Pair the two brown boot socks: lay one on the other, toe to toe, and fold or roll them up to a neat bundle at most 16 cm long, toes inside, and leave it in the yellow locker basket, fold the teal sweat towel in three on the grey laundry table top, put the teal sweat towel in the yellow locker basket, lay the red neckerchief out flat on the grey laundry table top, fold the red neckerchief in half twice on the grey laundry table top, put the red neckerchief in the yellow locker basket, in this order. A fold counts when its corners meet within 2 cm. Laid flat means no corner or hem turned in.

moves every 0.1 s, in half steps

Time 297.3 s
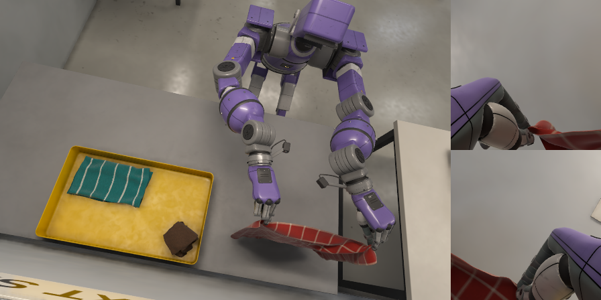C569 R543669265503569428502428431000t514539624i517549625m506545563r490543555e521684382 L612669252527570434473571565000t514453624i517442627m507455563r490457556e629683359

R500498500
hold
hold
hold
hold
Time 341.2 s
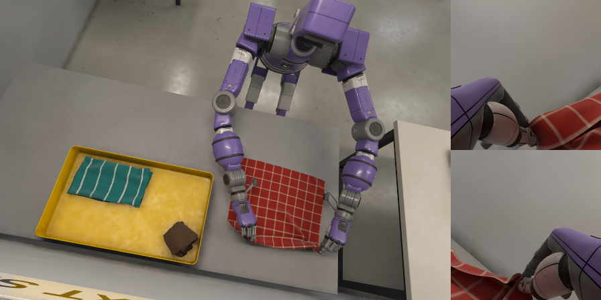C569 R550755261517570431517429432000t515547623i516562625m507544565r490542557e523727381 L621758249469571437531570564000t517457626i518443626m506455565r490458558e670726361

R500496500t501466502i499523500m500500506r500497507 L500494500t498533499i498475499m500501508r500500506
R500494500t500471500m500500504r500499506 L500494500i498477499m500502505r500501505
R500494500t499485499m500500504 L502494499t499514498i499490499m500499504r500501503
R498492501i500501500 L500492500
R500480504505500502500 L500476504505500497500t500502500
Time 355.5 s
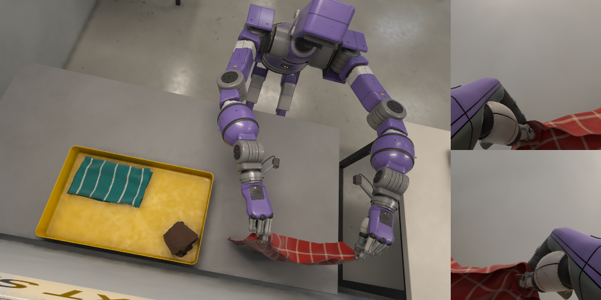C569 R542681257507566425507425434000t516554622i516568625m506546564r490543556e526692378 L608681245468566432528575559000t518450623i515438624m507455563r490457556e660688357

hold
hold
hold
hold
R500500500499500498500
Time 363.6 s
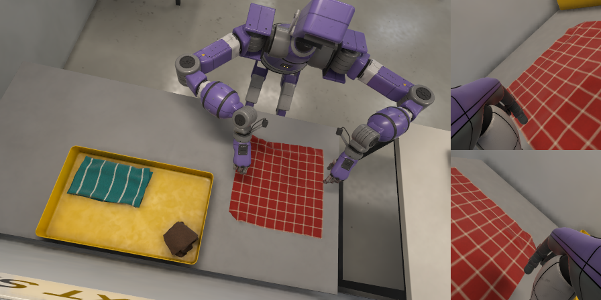C569 R541748325500600497499497400031t515514625i515577626m506544574r490540566e488709405 L631748319500600500540500592030t515485625i515423626m507456574r490460566e705699382

R461512405490542503500i500497500e539508453 L497510463500472500500t501484497i502518496m500500497r500500497
R464510406490540503500t500507499i500492499m500500498r500500498e546508450 L498510465500472500500t499500500i500501500m500500501r500500501
R468508420492536502500t500501500i500499500m500499500r500499500e544504455 L498506470500476500500t499503501i499493501r500500501
R476508440494528501500i500503500m500500501r500500501 L499506476500484500500
R486504464495516503500t500498500m500500501r500500501 L498504487497490499500t500502500
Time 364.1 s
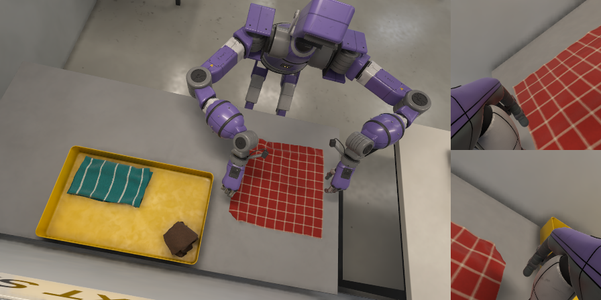C569 R532751303497600491466491406026t515518624i515574625m506543574r490540566e498711393 L631750310500600501519499598023t515480625i515426625m507456575r490460566e699699376

R495502485496506502500 L500500496
R498500496498502501500 L500500500500500500500
hold
L500500500
R500500500
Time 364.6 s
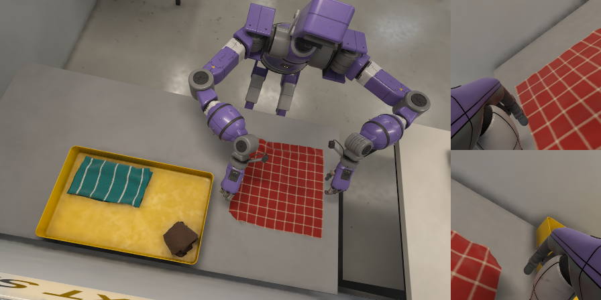C569 R531751301496599490463489408028t515517624i515577625m506544575r490540566e500711392 L631750310500600500518500598025t515480624i515425625m507456575r490460566e699699376

R500502500t500502500i500498500
R507512492504494498500t500505500i500495500m500500499
R518524482508486498500t500502500i500498500m500500499
R529540474513478495500t500505499i500496499
R536552469516472496500t500499500i500501500m500500501
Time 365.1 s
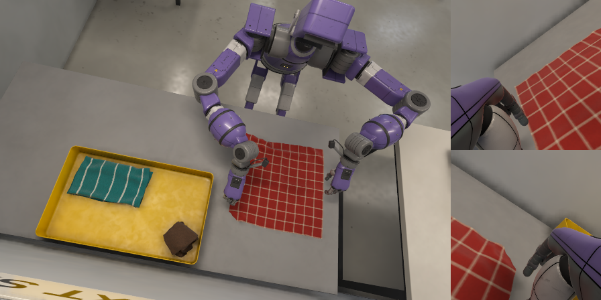C569 R536758297499600497475497403021t515522624i515572625m506544574r490540566e504713389 L631750310500600500518500598025t515480624i515425625m507456575r490460566e699699376

R528552475512478496500
R513544487506488499500
R503530496502496499500
R502520499
R500510500
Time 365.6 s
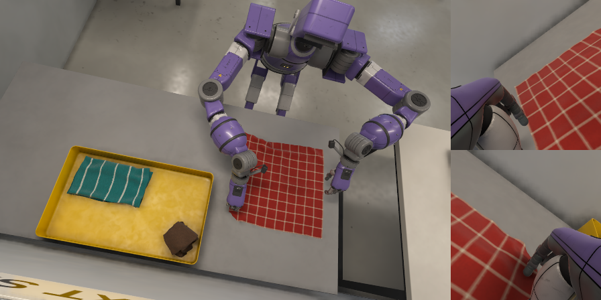C569 R539766295500600501483501401024t515520624i515574625m506543575r490540566e509717386 L631750310500600500518500598025t515480624i515425625m507456575r490460566e699699376

hold
hold
R500508500t500505500i500496500
R500510500
Ri500496500
Rt500504500i500495500
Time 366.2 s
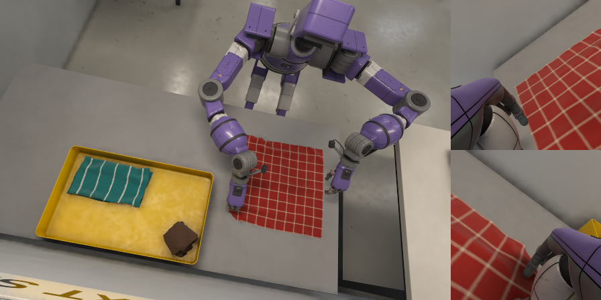C569 R539766294500600500483501401019t515524624i515572625m506543575r490540566e509717386 L631750310500600500518500598025t515480624i515425625m507456575r490460566e699699376

R499512503t500504500
Ri500495500
Rt500504500i500494500
Rt500504500i500493500
Rt500504500i501492499
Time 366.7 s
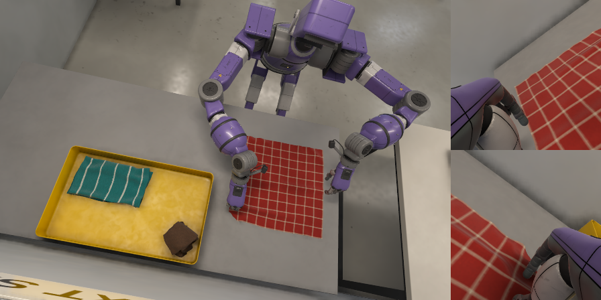C569 R539766294500600500483500401013t515529624i514570626m506543575r490540566e509717386 L631750310500600500518500598025t515480624i515425625m507456575r490460566e699699376

Rt500504500i501491499
Rt500503500i501491499
Rt500504500
Ri501494500
Rt500504500i501493500
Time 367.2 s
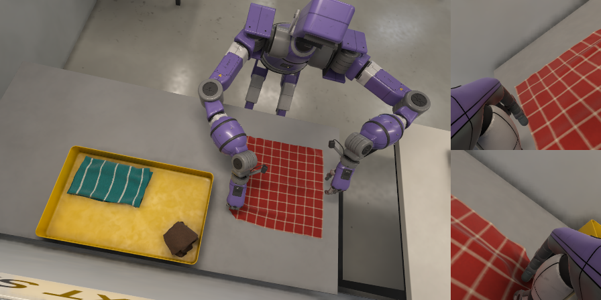C569 R539766294500600500483500401005t515534624i515564626m506543575r490540566e509717386 L631750310500600500518500598025t515480624i515425625m507456575r490460566e699699376

R500512504t500504500i501493500
R500512504t500504500i501491499
Rt499504500i501489499
Rt499504500i501490499
Rt500504500i502490498
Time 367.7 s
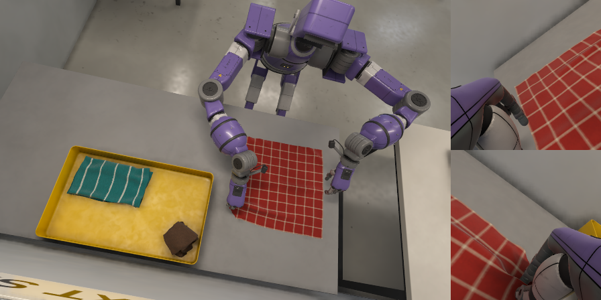C569 R539766294500600500483500401000t515540625i516556627m506543575r490540566e509717386 L631750310500600500518500598025t515480624i515425625m507456575r490460566e699699376

Rt500505500i502490497
Rt500506500
Rt500505498i501491497m500500499
Rt502514494i503481493m500500497r500500498
Rt503522489i505472488r500500497
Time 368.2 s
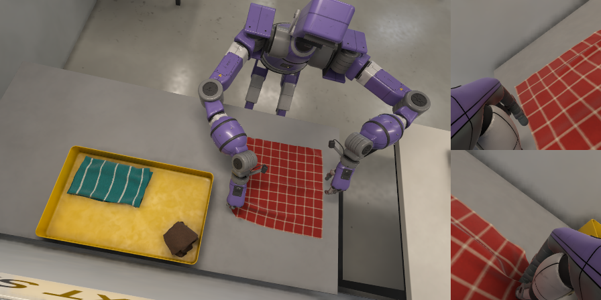C569 R539766294501600501483501401000t515541625i516555626m506544573r490540566e509717386 L631750310500600500518500598025t515480624i515425625m507456575r490460566e699699376

Rt503526488i505471487m500500497r500500497
Rm500500497r500500497
Rm500500497r500500497
Rm500500497r500500497
Rm500500497r500500497
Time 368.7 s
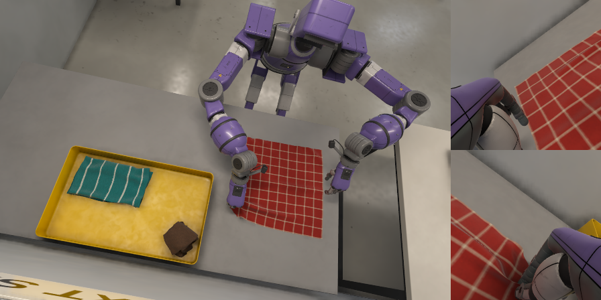C569 R539766294501600501483501401000t515540625i517552626m506544568r490540560e509717386 L631750310500600500518500598025t515480624i515425625m507456575r490460566e699699376

R500494500m500500497r500501497
R501484502501504502500m500500497
R503464501500508500500m500500497r500501498
R504440500500510500500r500501498
R506430499498510501500m500501498
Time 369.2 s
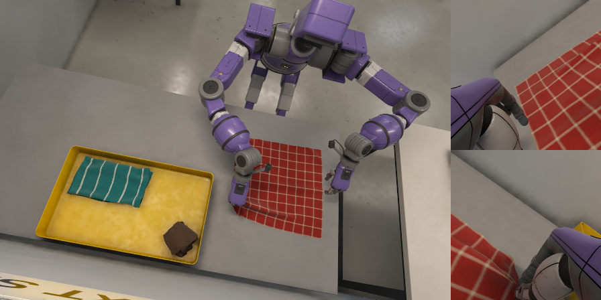C569 R540756294500600501477501403000t515540625i517552626m506544564r490542556e510713385 L631750310500600500518500598025t515480624i515425625m507456575r490460566e699699376

R504444500498508501500r500501499
R502464499500506500500m500501499
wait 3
R500500500
hold
hold
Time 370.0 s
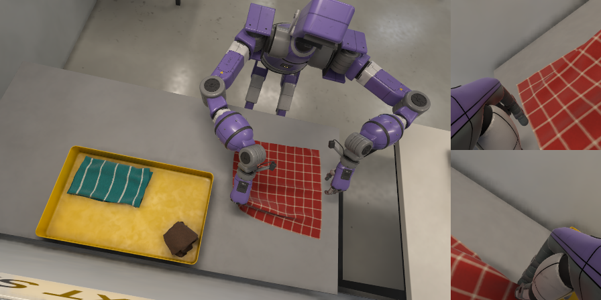C569 R540750294500600501474501403000t515540625i517552626m506545563r490543556e511710384 L631750310500600500518500598025t515480624i515425625m507456575r490460566e699699376

hold
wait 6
R501490502493500504500
R502478504485500505500
R506464508477500507500e474488515
R507458510472498507500e468484521
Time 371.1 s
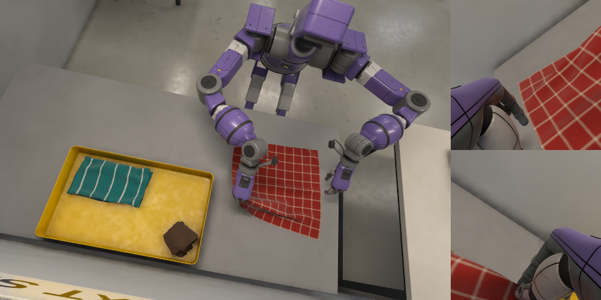C569 R541745295496599488474487404000t515540625i517552626m506545563r490543556e507709386 L631750310500600500518500598025t515480624i515425625m507456575r490460566e699699376

R506462508474498506500e475492517
R505472506482500505500
R504486503492500502500
hold
hold
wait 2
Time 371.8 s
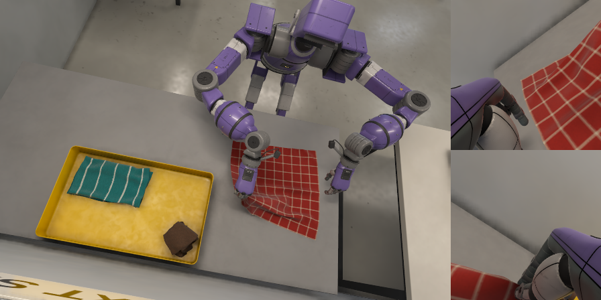C569 R542739295493597477476476406000t516540625i517552626m506545563r490543556e504708389 L631750310500600500518500598025t515480624i515425625m507456575r490460566e699699376

hold
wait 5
R491504482490500503500
R482510464482500505500
R479526459481500503500
R483542471483500502500
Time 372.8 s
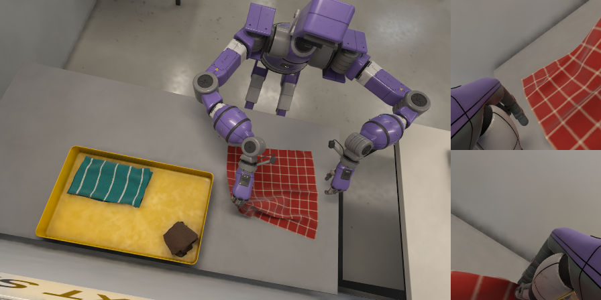C569 R538743288491594467476466409000t516540625i517552626m506545563r490543556e504711389 L631750310500600500518500598025t515480624i515425625m507456575r490460566e699699376

R493556499496500500500
R506560529508498498500e489520510
R512558546518496495500e486510512
R511552548524496495500
R509546540529494494500
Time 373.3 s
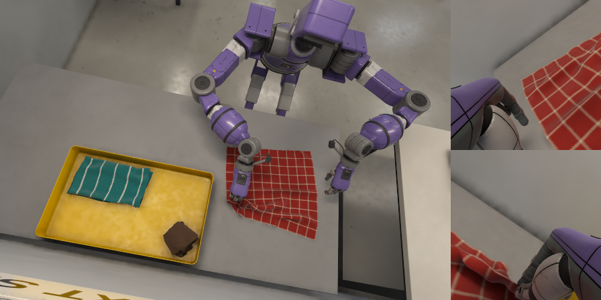C569 R540758297495598478478478405000t515540625i517552626m506545563r490543556e501716391 L631750310500600500518500598025t515480624i515425625m507456575r490460566e699699376

R505538527529494494500
R499528507526494494500
R495522491520494495500
R495516482514496497500
R495514480513496498500
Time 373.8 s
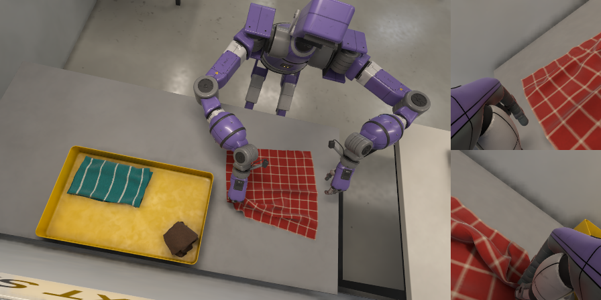C569 R540765298500600497482497402000t515540625i517552626m506545563r490543556e505716389 L631750310500600500518500598025t515480624i515425625m507456575r490460566e699699376

hold
R497502495
hold
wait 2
R500500500t502525489i504475488
R500496500t501513494i502487494m500499504r500499503
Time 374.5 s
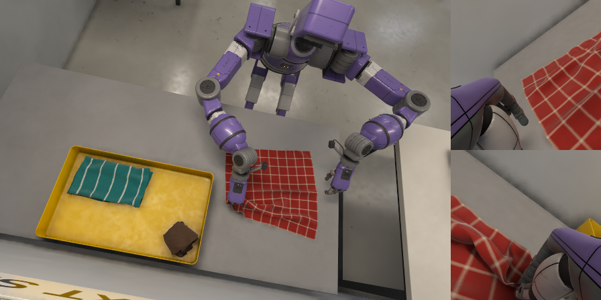C569 R539765297500600499483499401000t515540625i517552626m506545563r490543556e506716388 L631750310500600500518500598025t515480624i515425625m507456575r490460566e699699376

R500494500t500495499i499508500m500500507r500498508
R500494500t500485499i498517500m500499510
R500496500t500483500i498517499m500499508r500499506
R500494500m500499504r500500504
R500494500t500495501i500503500m500500502
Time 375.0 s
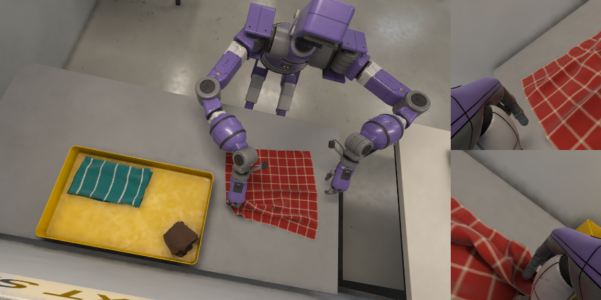C569 R539764297500600499483499402016t515525624i515569625m506543574r490540565e506716388 L631750310500600500518500598025t515480624i515425625m507456575r490460566e699699376

R500492500r500500501
R494476496490506503500t500501500i500499500
R485460492478512505500
R468460485462518510500e473492518
R454468481454520512500
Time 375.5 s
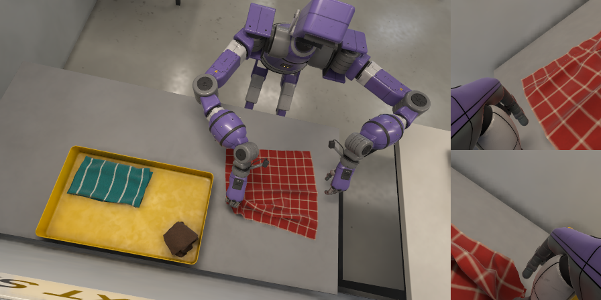C569 R535757294495599484475483405017t515524624i515569625m506543575r490540566e503714390 L631750310500600500518500598025t515480624i515425625m507456575r490460566e699699376

R457480481457516513500
R469492487469512509500
R482498491482506505500
hold
hold
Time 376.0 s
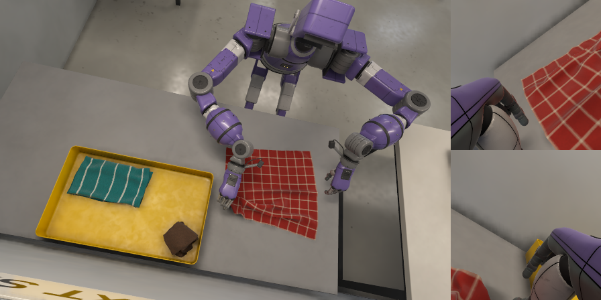C569 R528754290487591462469460414017t515524624i515569625m506543575r490540566e499717393 L631750310500600500518500598025t515480624i515425625m507456575r490460566e699699376

hold
R502496521504496500500 L482496491496502500500
R504490547508488498500 L463492481489506501500
R506482578512480496500e447478549 L440486470484512504500
R509478598516474496500e439470562 L424482460479516506500
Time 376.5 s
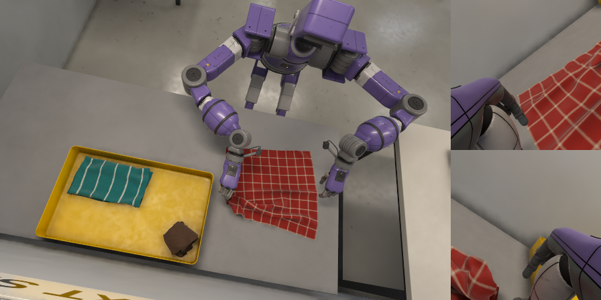C569 R529751302491594466478465409017t515524624i515569625m506543575r490540566e493715399 L622748304498600492523509597025t515481624i515425625m507456575r490460566e695699372

R511476611521472496500e444470566 L417480455476518505500
R514476612522470495500e451474567 L411480453474518506500
R512488590519474497500e462480557 L403490455477516507500
R509500567513480500500e474486542 L397502456479514508500
R508514543511488499500 L394512459484514508500
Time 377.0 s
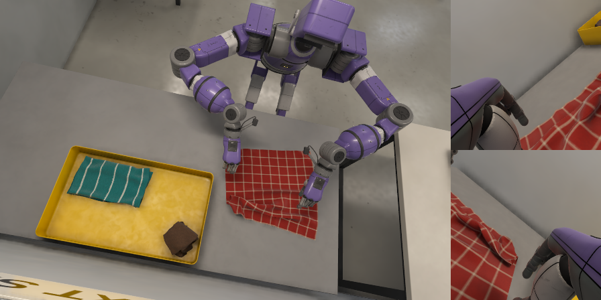C569 R532748326499598479498479402017t515524624i515569625m506543575r490540566e481709415 L596745292489596473536529589025t515481624i515425625m507456575r490460566e679701362

R508518529508492498500 L391516461484512508500
R507522523506494499500 L389520462483510506500e410526469
R506522521504494500500 L390520464486510507500e407524475
R506522521504494500500 L387520463486512507500e401530481
R505522520504494500500 L392520463486510507500e401534490
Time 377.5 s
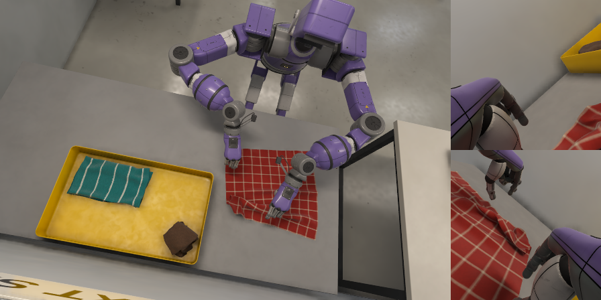C569 R534754333500599484503484401017t515524624i515569625m506543575r490540566e480710418 L566750282480591463543542580025t515481624i515425625m507456575r490460566e655707355

R506526521504494500500 L392524463484510508500e393538496
R505530520504494500500 L401528465486510507500e395538506
R505540513 L432544476490506507500e422542510
R503548505 L468558489
R501542502 L493550495498500501500
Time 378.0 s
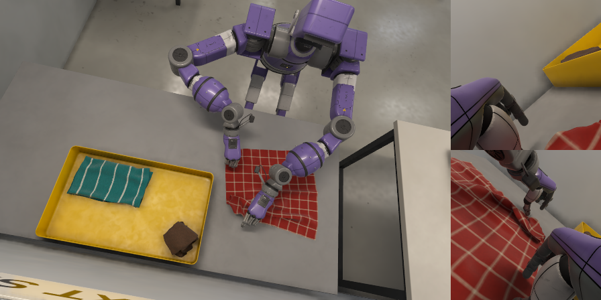C569 R535764336500599486507486401017t515524624i515569625m506543575r490540566e479714420 L548761275474587458545549574025t515481624i515425625m507456575r490460566e633717356

R500524500 L501528497
hold
R500508500 L500506500
hold
Rt500498501 Lt500502501
R501508502
R507508514 Lt500503501
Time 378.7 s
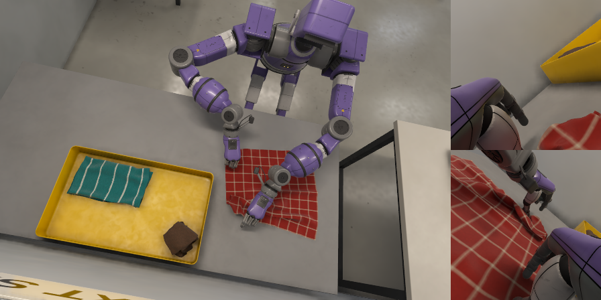C569 R536765336500599486507486401016t515526624i515569625m506543575r490540566e479715420 L548763276474587458546550574023t515479624i515425625m507456575r490460566e632719356

R514510529
R519510537t501496501
R522510543t501494501 Lt501504500
R523510545t501492501
R523510545t501491501e495502512
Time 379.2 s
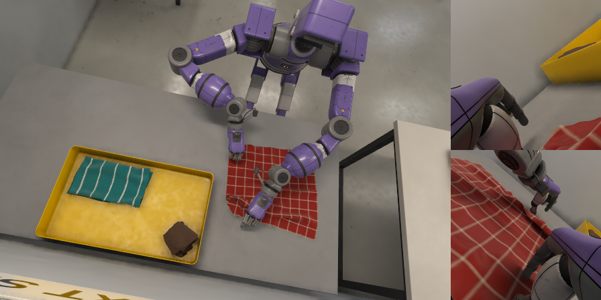C569 R540765345500599486507486401012t514529623i515569625m506543575r490540566e478716423 L548763275474587458546550574023t515479624i515425625m507456575r490460566e632719356

R523510546502498499500t501490502e496500511 Lt500504501
R523512545t502489502e497502508 Lt500505501
R522512543t502489502
R519512537t502488502
R512512523t502487502
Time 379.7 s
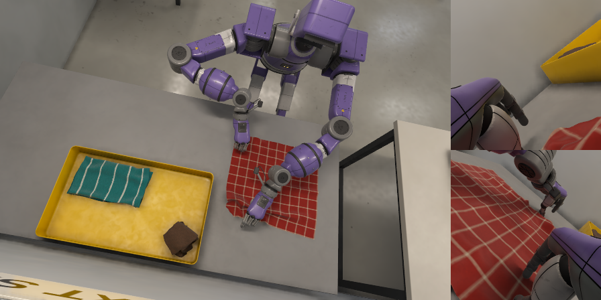C569 R546765356501599486508486401013t514528623i515569625m506543575r490540566e478716425 L548763275474587458546550574024t515479624i515425625m507456575r490460566e632719356

R504512512t502487502
Rt502486502 Lt501506500
Rt502486502
Rt502485502 Lt500506500
R499506503t502481501i499504500 L500498500
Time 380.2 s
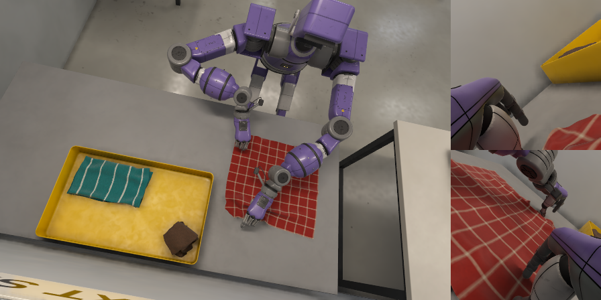C569 R547765357501599486507486401016t515526624i515569625m506543575r490540566e478716425 L548763275474587458546550574024t515480624i515425625m507456575r490460566e632719356

R499488503t502480501 L500478500t500506501
R498466492500504500500t502482501i500503500 L513456500502502499500
R494444471500514500500t500496500 L542438503505508497500t500499500
R491442451503524501500t498509499 L575440507508512494500t500496500e584432489
R487456435504530500500t498513499 L598454508512516492500e599426497
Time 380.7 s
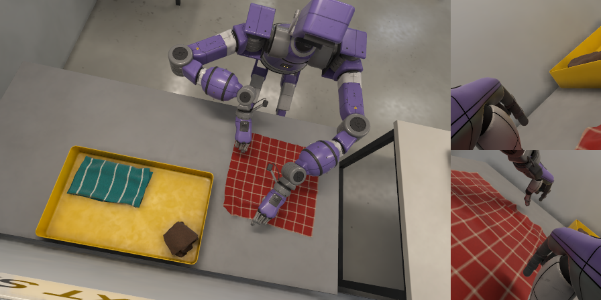C569 R545754350499599488495488401030t516513625i515573625m506543575r490540566e479713420 L558750277474589462551546573027t515483625i515425625m507456575r490460566e643710354

R485474427504534500500 L608470510515520490500t500497500
R484482420504536500500e536488435 L615478511517522489500
R487486417504538500500e543490434 L613484510514522488500
R491492408506542499500e556492425 L615490509513524487500
R498498398505546497500e572494416 L614496507513528487500
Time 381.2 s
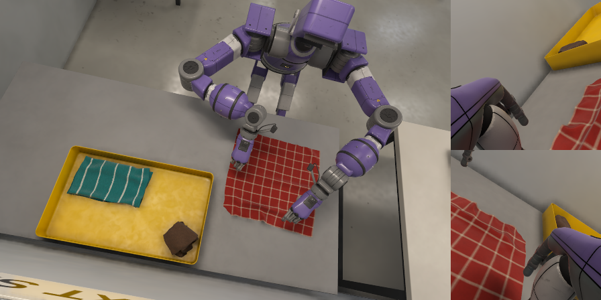C569 R542751328498600495460494408024t515520624i515573625m506544575r490540566e490710402 L588746280479595478570530565025t515481625i515425625m507456575r490460566e666698357

R502504389505548497500e586496414 L609504507513530487500
R506508387504548498500 L604510506512532487500
R507512391504548498500 L598514507512532487500
R508512402504544498500 L588514505510528488500
R507508425502534499500 L569512503506522490500
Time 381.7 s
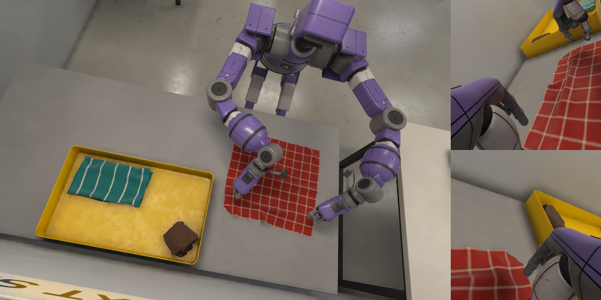C569 R543753300500600501426501432024t515520624i515573625m506544575r490540566e516710381 L614749281485599492587517546025t515481625i515425625m507456575r490460566e676705360

R504506446499524498500 L547508503504516494500
R502504472 L521504503503508496500
R500502491498502501500
hold
L500500500
